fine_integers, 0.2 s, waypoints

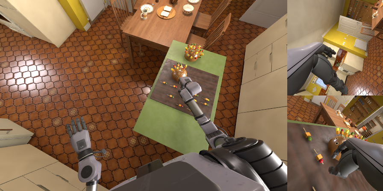R 424 -449 67, 1 -13 -99, 97 -26 4, 15, tips 15 26 124, 22 67 125, 5 44 74, -11 40 66, -27 38 59. L 331 315 261, 68 42 -61, -73 29 -62, 96, tips 15 12 123, 26 -105 124, 5 -106 125, -16 -106 122, -40 -102 103. Base. Camera 209 -18 840, 29 -11 -95, -35 -94 0
42391,-44921,6669,24054,18458,-1018,1462,1519,2579,12419,2228,6729,12533,500,4353,7425,-1127,3964,6566,-2705,3761,5906,33083,31502,26064,-14729,16719,-1885,9600,1503,1198,12309,2592,-10544,12443,500,-10621,12529,-1612,-10634,12168,-3973,-10204,10318,0,0,0

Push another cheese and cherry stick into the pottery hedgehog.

40990,-45162,6457,25605,17552,297,1485,1488,2552,12375,2210,6736,12530,500,4354,7436,-1153,3962,6577,-2739,3772,5884,33083,31476,26062,-14731,16711,-1881,9600,1500,1194,12310,2592,-10540,12445,500,-10616,12531,-1612,-10633,12168,-3972,-10201,10319,-8,-14,-6
